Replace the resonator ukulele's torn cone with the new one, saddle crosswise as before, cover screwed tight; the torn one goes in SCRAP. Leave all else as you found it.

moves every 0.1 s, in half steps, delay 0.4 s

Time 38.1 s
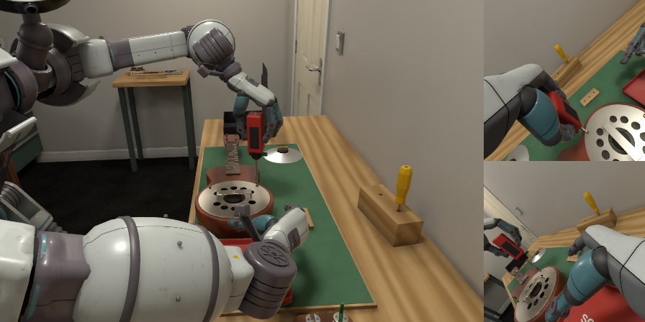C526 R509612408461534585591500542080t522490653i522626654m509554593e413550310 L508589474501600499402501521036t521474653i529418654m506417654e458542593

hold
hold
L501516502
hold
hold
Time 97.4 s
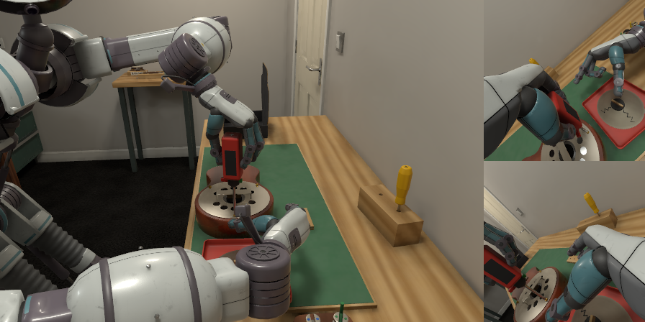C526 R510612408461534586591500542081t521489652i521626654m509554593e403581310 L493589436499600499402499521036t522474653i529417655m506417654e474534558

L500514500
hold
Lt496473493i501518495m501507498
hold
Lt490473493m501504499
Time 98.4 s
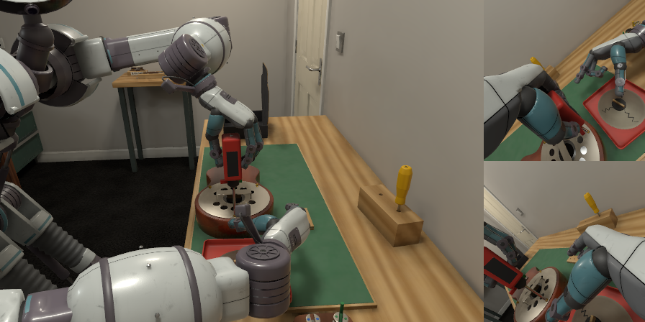C526 R510612408461534586591500542081t521489652i521626654m509554593e403581310 L493590437499600499402499519034t531473653i528416655m506421653e474534558

L500514500503462501500e511498462
L501514502503460501500e510498457
L502514503503462501500m501508497e508490457
L502514503501470502500e502472467
L501514502501484502500e498468480
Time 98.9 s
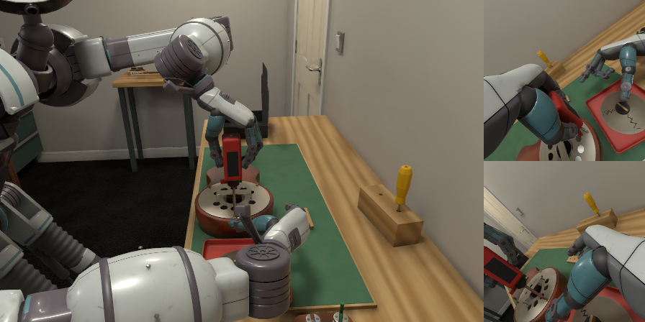C526 R509612408461534586591500542081t521489652i521626654m509554593e403581310 L493590436499600498400499499035t523473653i529417655m506418654e476533551

L501504502501494502500t504474494i500515496m500512497e500476488
L500490500
L500476500t506474494e494470497
L498462501e487444498
L488458519500502500500t506474493e481440520
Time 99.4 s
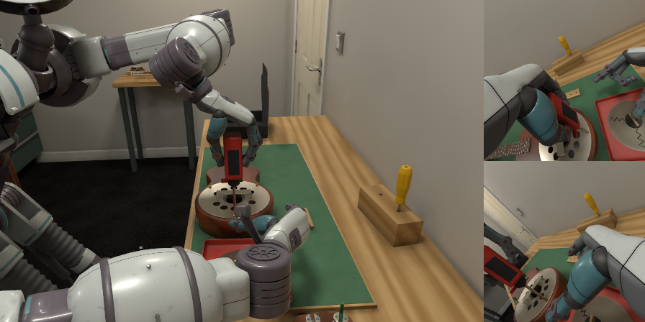C526 R510612408461534586591500542081t521489652i521626654m509554593e403581310 L493590437499600499404498473036t514473652i530418655m507414654e477527544

L474462547500506500500e478462551
L464474571500516500500e476488583
L460486580500528500500e469500600
L458496581501536502500t505473494i499517495e462506611
L457498579501538502500e454512618
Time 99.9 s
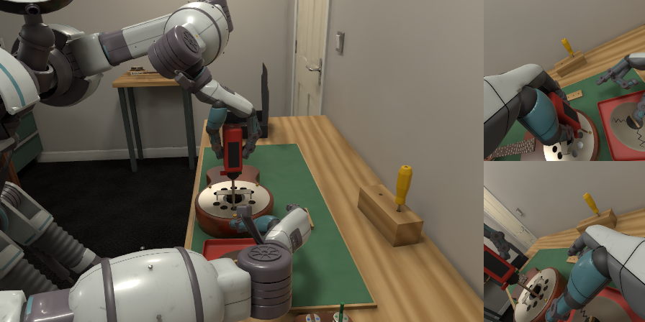C526 R510612408461534586591500542081t521489652i521626654m509554593e403581310 L492583439499600499403498474036t517473653i530418655m507415655e473516549

L459498574499536503500e453534616
L463500569499536503500e450544611
L471514558501530502500e456540589
L478528542501518502500e467528560
L488528523501508502500
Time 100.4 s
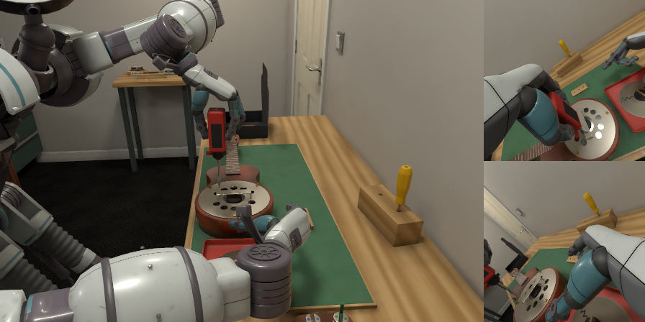C526 R510612408461534586591500542081t521489652i521626654m509554593e403581310 L481580461499600500400499503036t519474653i529418655m507416654e462519579

L495514507
hold
Lt504473493m499509496
L500498500
L502502499
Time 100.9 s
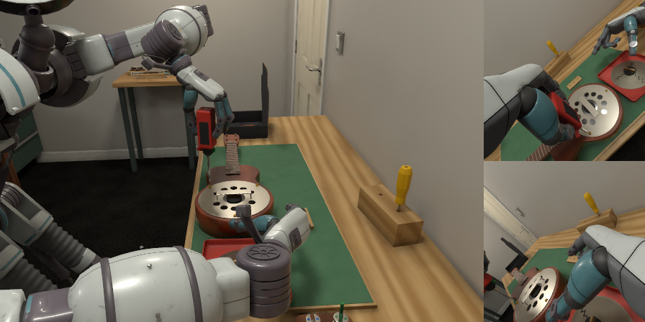C526 R510612408461534586591500542081t521489652i521626654m509554593e403581310 L474585472498600500402498522036t520474653i529418655m507416654e455526594

L502508496
L502510496
L501508497
L500506500
L500508500
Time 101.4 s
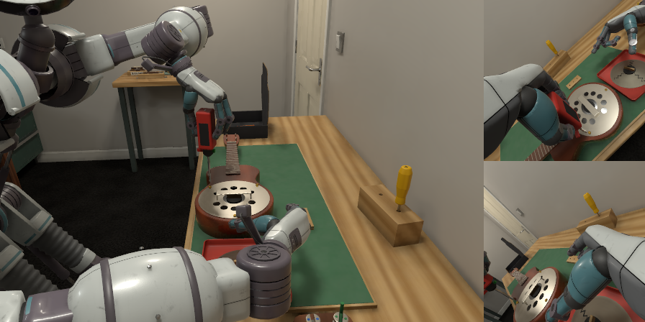C526 R510612408461534586591500542081t521489652i521626654m509554593e403581310 L474586472498600500402498522036t521474653i529418655m506417654e455527593

L500510500
L500514500
hold
hold
hold
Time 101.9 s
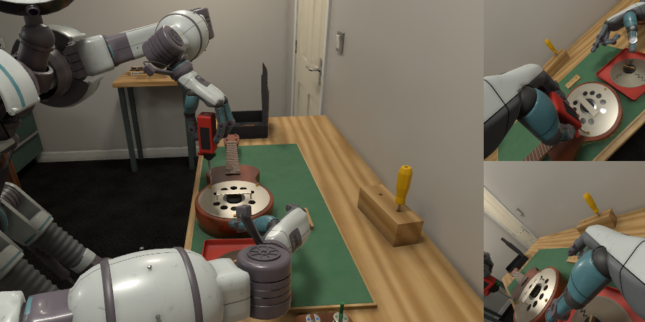C526 R510612408461534586591500542081t521489652i521626654m509554593e403581310 L475588472498600500402498522036t521474653i529418655m506417654e456528593

hold
hold
hold
L500512500500500500500
hold
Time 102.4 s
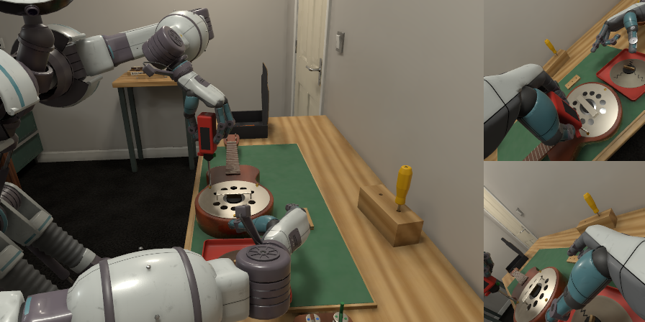C526 R510612408461534586591500542081t521489652i521626654m509554593e403581310 L475588471498600500402498522036t521473653i529417655m506417654e456529593

R500500500
L499512503
hold
L501512502
hold
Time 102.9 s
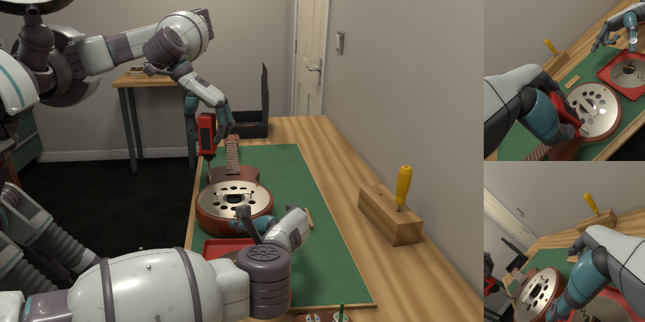C526 R510612408461534586591500542081t521489652i521626654m509554593e403581310 L475588471498600500402498521036t521473653i529417655m506417654e456529593

L498514501
hold
hold
hold
hold
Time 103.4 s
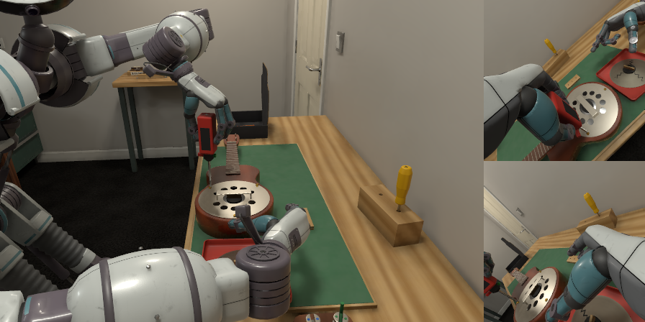C526 R509612408461534586591500542081t521489652i521626654m509554593e403581310 L475589471498600500402498521036t521473653i529417655m506417654e456529593

L498514501
hold
hold
hold
Lm501508498
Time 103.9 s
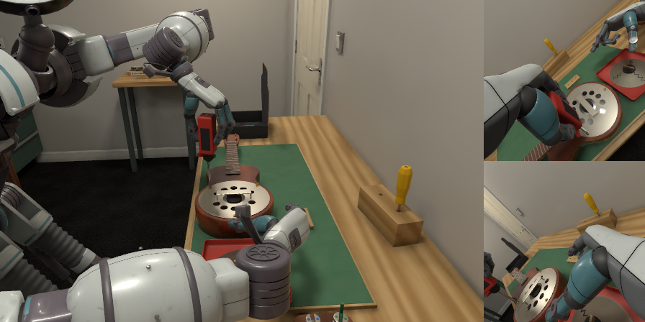C526 R509612408461534586591500542081t521489652i521626654m509554593e403581310 L474589471498600500402498521036t521473653i529417655m506417654e456529593

hold
L501512502
hold
L499514503
L498514501
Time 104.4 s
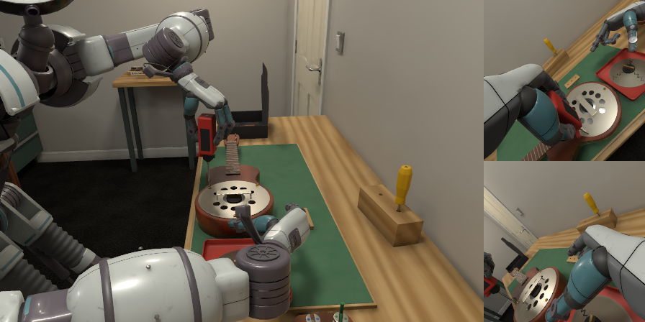C526 R509612408461534586591500542081t521489652i521626654m509554593e403581310 L474589471498600500402498521036t521473653i529417655m506417654e456529593

hold
hold
hold
hold
hold
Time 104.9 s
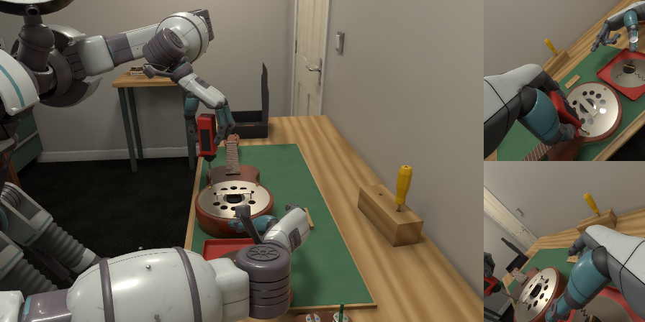C526 R509612408461534586591500542081t521489652i521626654m509554593e403581310 L475589471499600500402499521036t521473653i529417655m506417654e456530593

hold
hold
hold
hold
L498508501
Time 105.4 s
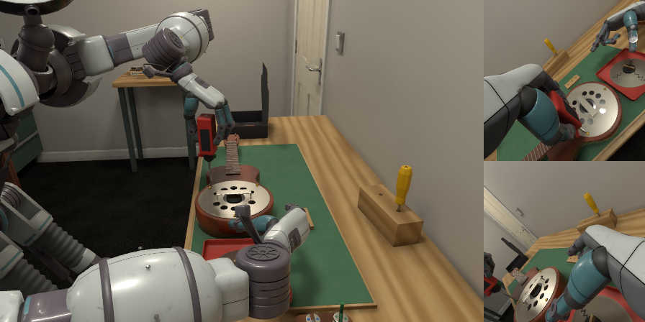C526 R509612408461534586591500542081t521489652i521626654m509554593e403581310 L475589471498600500402499521036t521473653i529417655m507417654e456530593

L498510501
L498512501
hold
hold
L498514501
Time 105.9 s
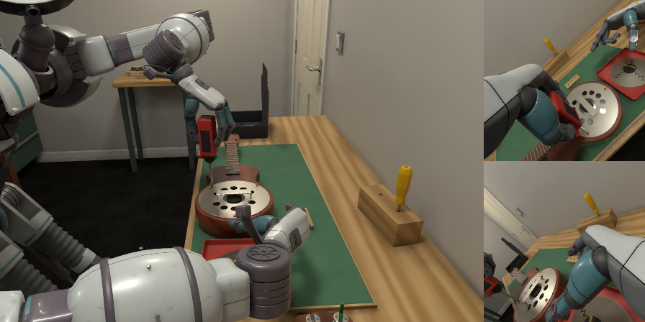C526 R510612408461534586591500542081t521489652i521626654m509554593e403581310 L475590471499600500402499521036t521474653i529417655m507417654e456530593

hold
hold
hold
hold
hold
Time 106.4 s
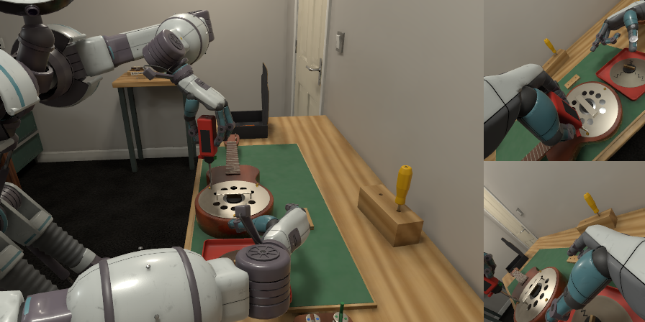C526 R509612408461534586591500542081t521489652i521626654m509554593e403581310 L475590471499600499402499521036t521474653i529417655m507417654e456530593

hold
hold
L501512502
hold
hold
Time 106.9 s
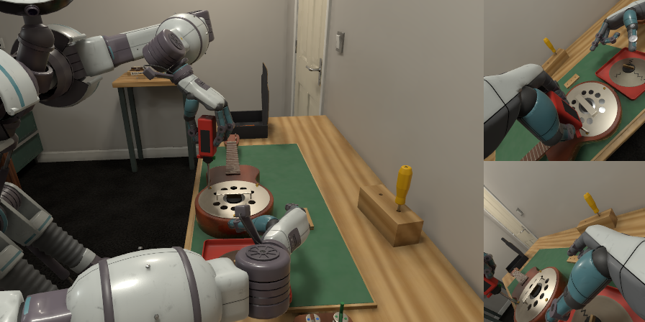C526 R509612408461534586591500542081t521489652i521626654m509554593e403581310 L474590471498600500402498521036t521473653i529417655m507417654e456530593

Li501519494
hold
hold
L500512500
hold
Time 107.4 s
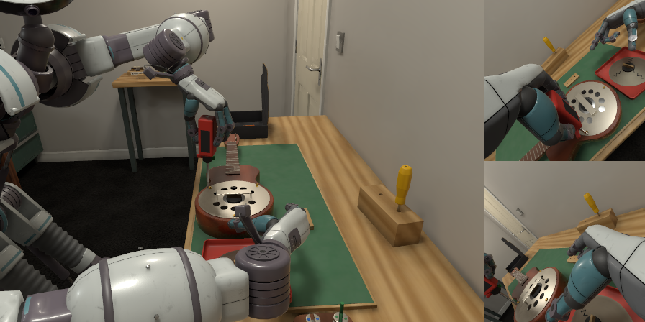C526 R509612408461534586591500542081t521489652i521626654m509554593e403581310 L474590472497600500402497521036t521473653i529417655m507416654e456530593

hold
hold
hold
hold
hold
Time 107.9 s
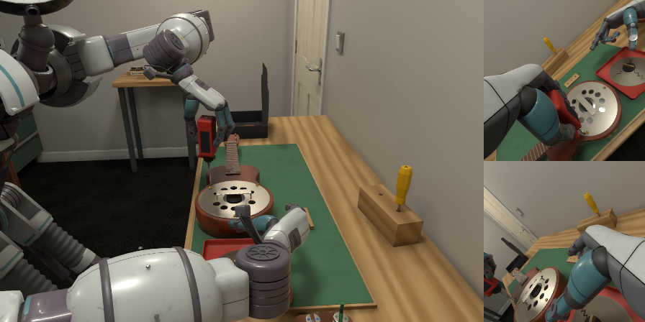C526 R509612408461534586591500542081t521489652i521626654m509554593e403581310 L475590471498600500402498521036t521473653i530417655m507417654e457530593

hold
L498514501i499517495m499507499
hold
hold
hold
